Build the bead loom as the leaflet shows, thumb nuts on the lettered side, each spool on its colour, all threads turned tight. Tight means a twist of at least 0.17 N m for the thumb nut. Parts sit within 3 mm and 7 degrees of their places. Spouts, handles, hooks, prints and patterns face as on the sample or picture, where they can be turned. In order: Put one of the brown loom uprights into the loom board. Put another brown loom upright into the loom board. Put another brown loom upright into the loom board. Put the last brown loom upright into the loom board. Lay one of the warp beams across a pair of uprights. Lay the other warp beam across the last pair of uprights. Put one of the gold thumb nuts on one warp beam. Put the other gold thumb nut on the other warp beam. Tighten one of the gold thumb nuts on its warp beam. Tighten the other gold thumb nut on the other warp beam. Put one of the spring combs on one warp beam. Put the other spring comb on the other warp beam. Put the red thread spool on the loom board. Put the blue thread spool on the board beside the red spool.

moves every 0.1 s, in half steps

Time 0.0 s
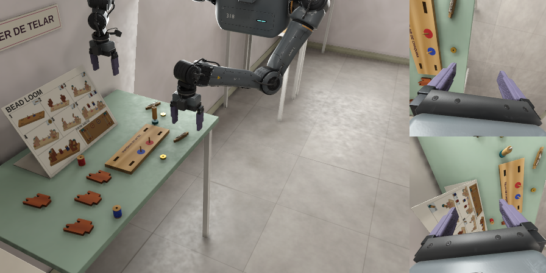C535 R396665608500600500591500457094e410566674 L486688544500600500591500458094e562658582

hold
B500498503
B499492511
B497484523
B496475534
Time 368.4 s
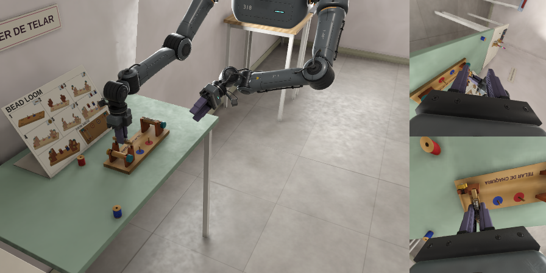C535 R421710545500600500539500592013e471641620 L491685554439547437480413454041e603639558

hold
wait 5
R502500501
hold
hold
hold
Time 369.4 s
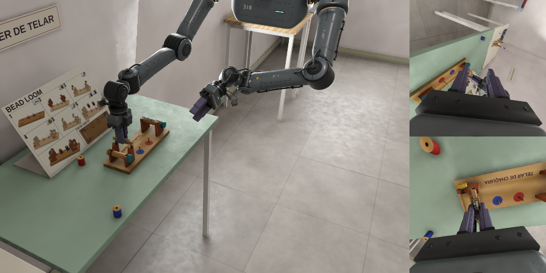C535 R422710546500600500539500592013e471641620 L491685554439547437480413454041e603639558

R500502500496498494500
R501504498491498489500
R501506498490500486500
R503506497492500487500
R503506499494498492500
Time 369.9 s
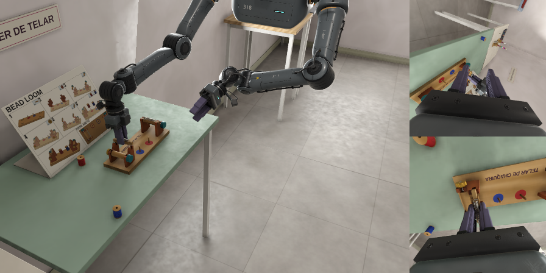C535 R422711545510599493538502592013e471640619 L491685554439547437480413454041e603639558

R501506498
R500508500
R500506500
R497504501
R495502502
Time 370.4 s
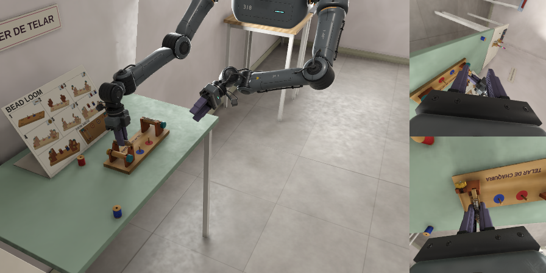C535 R422713545511599493538502593013e470639619 L491685554439547437480413454041e603639558

R495502502
R495502502501500503500
R497504501504500508500
R499504502504500512500
R500506500506500513500
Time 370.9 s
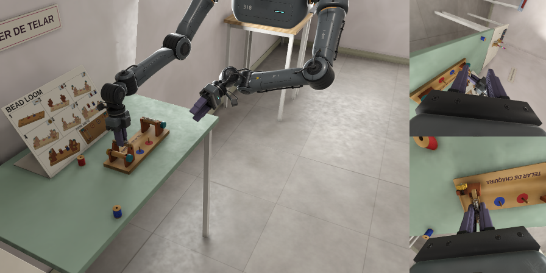C535 R421714545504600495538503593013e470640620 L491685554439547437480413454041e603639558

R500508500506500513500
R500504500
hold
hold
R502506501
R503514499500500500512
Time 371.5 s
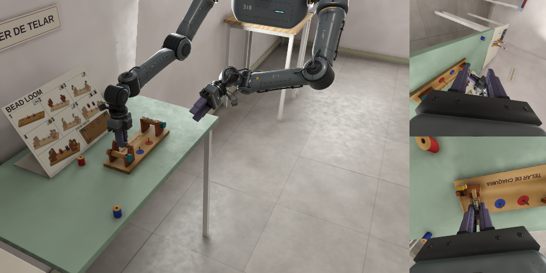C535 R421715545500600497538503593013e471641620 L491685554439547437480413454041e603639558

hold
R500504500
hold
hold
hold
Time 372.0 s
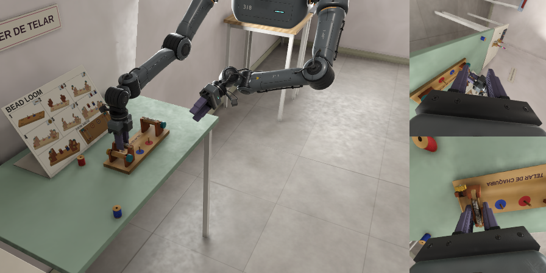C535 R421717545500600498538502593025e470640620 L491685554439547437480413454041e603639558

R500480500
R499462502500502500521
R498448506500506500500
R493444514500512500500
R481466531502526501500
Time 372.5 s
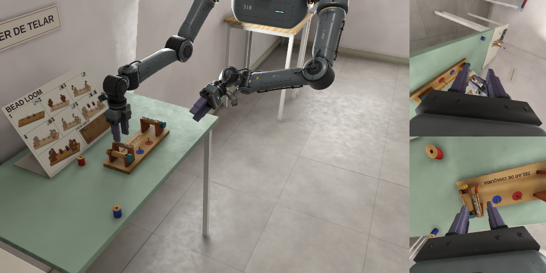C535 R421706547499600497542503591042e472644622 L491685554439547437480413454041e603639558

R474496546503540499500
R471510553503546499500
R471512553503546499500
R470510551501546498500
R471510547501544498500
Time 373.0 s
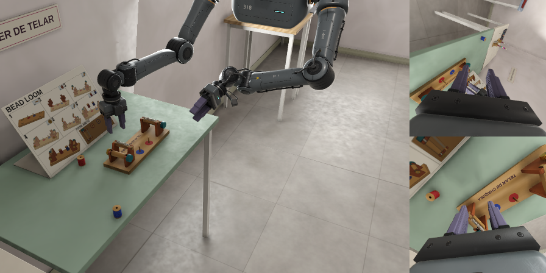C535 R412707562500600499578501562046e472648629 L491685554439547437480413454041e603639558

R477508541502536501500
R483506530502526501500
R490504516500514500500
hold
hold
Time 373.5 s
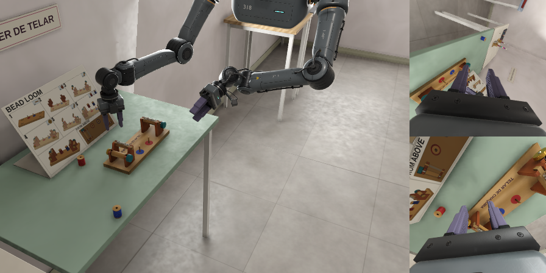C535 R408708567500600499587501548046e472650632 L491685554439547437480413454041e603639558

hold
hold
B507497500
B520492500
R495496496500500500500 B534486500
B545481500
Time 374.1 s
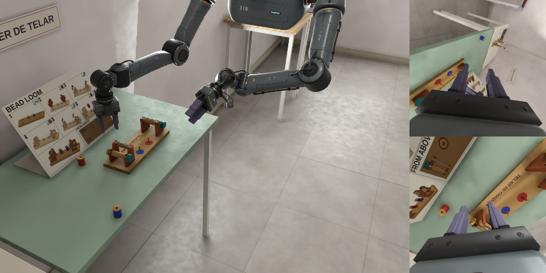C535 R403709562500600500587500549046e466650626 L485685549439547437480413454041e596639552

B550479500
B551478500
B548480500
B539483500
R504502501 B528488500
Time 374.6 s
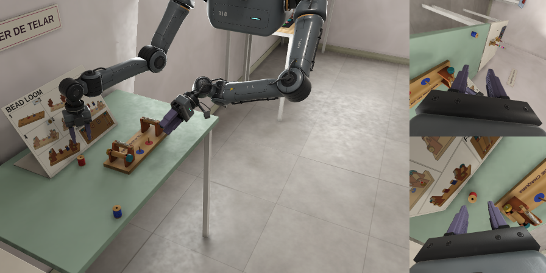C535 R381708541500600499587500549046e445650607 L464684528438547437480413455041e576639533

B514494500
hold
hold
hold
hold
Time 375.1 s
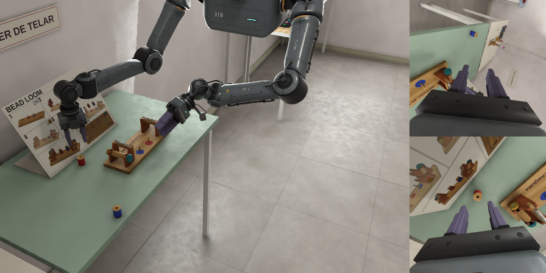C535 R379708539500600500587500549046e442650604 L462685527439547437480413454041e573639530

hold
hold
R500512500
R500524500
R502536501
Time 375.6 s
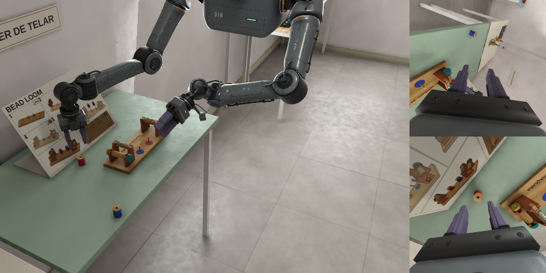C535 R379711539500600500587500549046e442650604 L461685526439547437480413454041e573639530

R500542500
R500538500
R500526500
R500514500
hold
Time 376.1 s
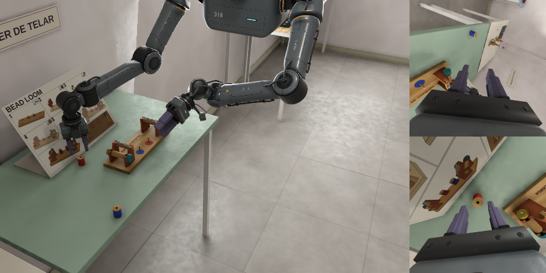C535 R379719539500600500587500549046e441649603 L461685526439547437480413454041e573639530

R500500500
hold
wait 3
R500496500500508500500
R500494500500516500500
R500496500500520500500
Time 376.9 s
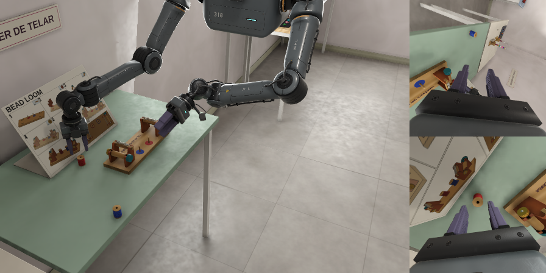C535 R379719539500600500590500543046e442649603 L461685526439547437480413454041e573639530

R499500502501524498500
R499504502501522498500
R499506502500518500500
hold
hold
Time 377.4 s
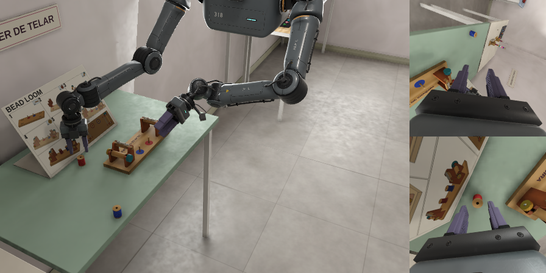C535 R379720540501600500596500527046e442649603 L461685526439547437480413454041e573639530

hold
hold
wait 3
R500514500
R500530500502498501500
R500542500502496501500
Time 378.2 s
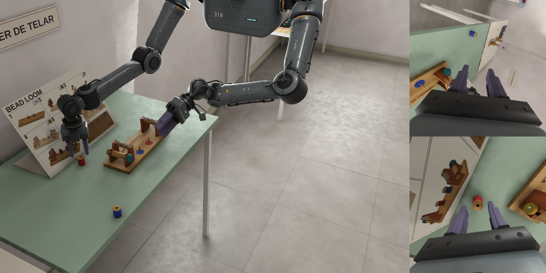C535 R379724540500600501596500528046e441648602 L461685526439547437480413454041e573639530

R498548499499494502500
R500544500
R500532500
R500516500
hold
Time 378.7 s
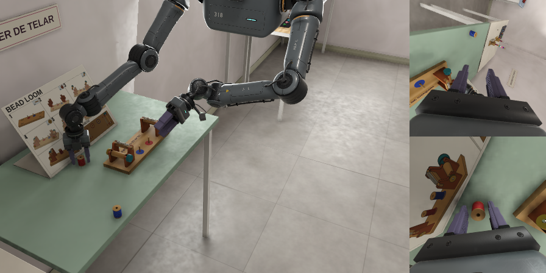C535 R379732540499600500595500531046e439645600 L461685526439547437480413454041e573639530

hold
R501500498500500500460
R501500498500500500460
R500498500500500500460
hold
hold
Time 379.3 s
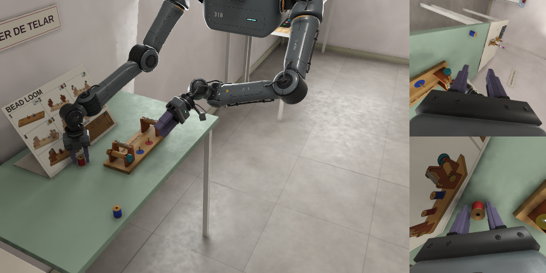C535 R379732540499600500595500531032e439645600 L461685526439547437480413454041e573639530

R500500500500500500468
hold
hold
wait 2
R500482500
R502458501500498500500
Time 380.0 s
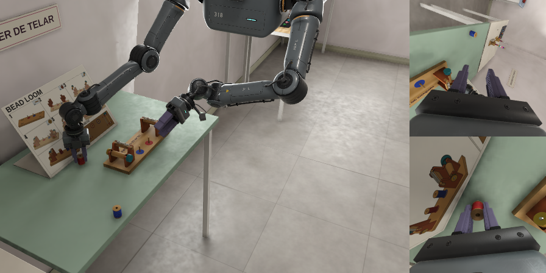C535 R379729540499600500595501531026e439646600 L461685526439547437480413454041e573639530

R516438508500492500500
R533424516502486501500
R550422526504478501500
R562426530504472501500
R570430535504470501500
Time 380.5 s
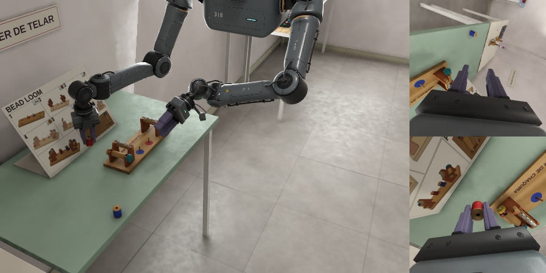C535 R389711545498600501589502545026e450657612 L461685526439547437480413454041e573639530

R572434538504468499500
R577446540503466499500
R583458542503466499500e547526552
R590478546503466499500e552524558
R591496549503466499500
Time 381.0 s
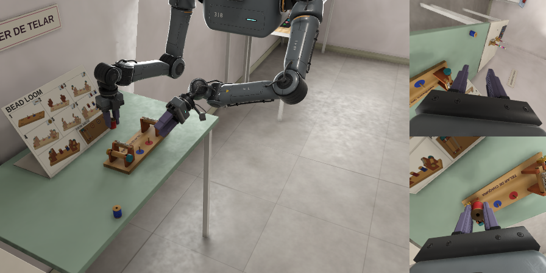C535 R411697556496600502571501571026e463665627 L461685526439547437480413454041e573639530

R590514550501466498500
R589528550499468496500
R587536547499470496500
R582542543499472496500
R567552538499478497500
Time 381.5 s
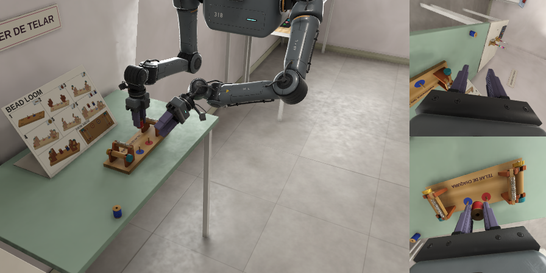C535 R437706570499600501545500589026e481667645 L461685526439547437480413454041e573639530

R552562528499484497500
R528558516501490498500
R509546505
R497526501
R499508502
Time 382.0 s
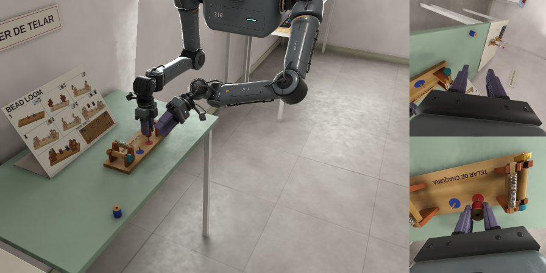C535 R442718574500600501539499592026e485666653 L461685526439547437480413454041e573639530

hold
hold
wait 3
R498506499
R497512501
R497512501
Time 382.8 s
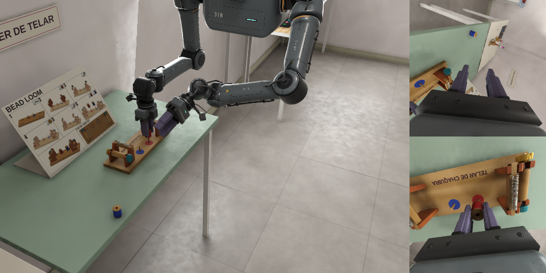C535 R442720574500600501539499592026e485666653 L461685526439547437480413454041e573639530

R499508502
R498504499
R500504500
hold
R502504501
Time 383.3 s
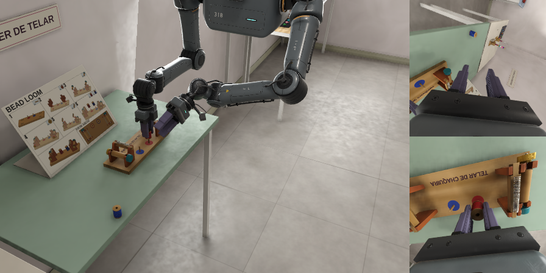C535 R441721574500600501539500592026e485666653 L461685526439547437480413454041e573639530

R500504500
R499504502
R500504500
R500506500
hold
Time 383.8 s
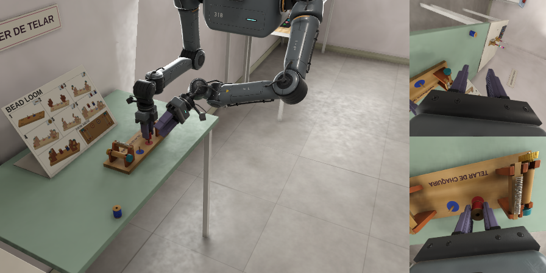C535 R441722574500600501539500592026e485666653 L461685526439547437480413454041e573639530

hold
hold
R500506500
R500514500
R500518500
R500518500
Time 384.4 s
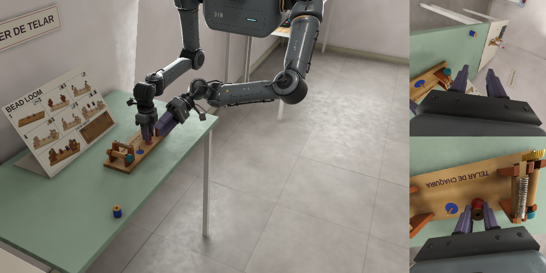C535 R441725574500600501539499592026e484666653 L461685526439547437480413454041e573639530

R500518500
R500516500500500500512
hold
R500502500
hold
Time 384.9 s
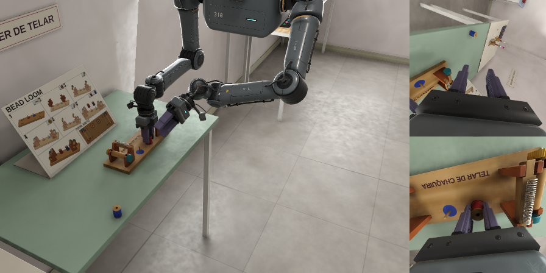C535 R441728574500600501539499592032e484666653 L461685526439547437480413454041e573639530

hold
hold
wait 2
R500488500
R500474500
R500460500
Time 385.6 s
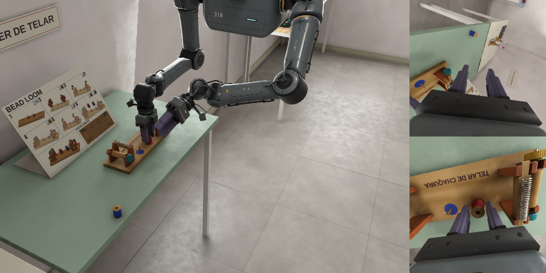C535 R441725574500600501539499592038e484666653 L461685526439547437480413454041e573639530

R500452500
R500458500
R500470500
R500484500
R500494500
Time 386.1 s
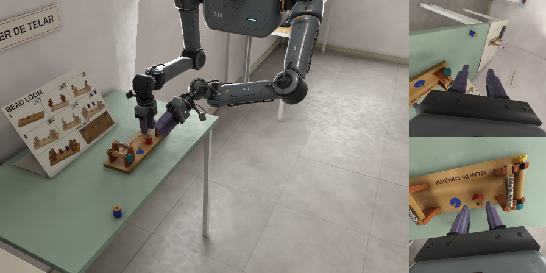C535 R441716574500600501539500592038e486666652 L461685526439547437480413454041e573639530

hold
hold
B500501501
B500505509
B502512524
B504521540
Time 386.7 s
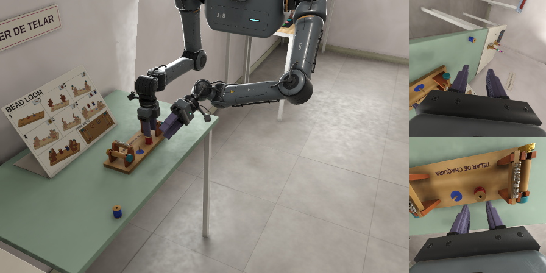C535 R447716568500600501535499594038e487666649 L469685521442547434483413453041e578639530

B505528553
B505533562
B505535566
B506534566
R500500500 B505532562
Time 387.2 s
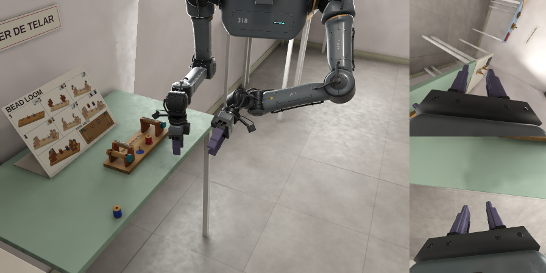C535 R480716538499600501511499599038e498666628 L513685498459547422494413451041e615639533

B504527552
B504520539
B503512523
B501505510
B503505512
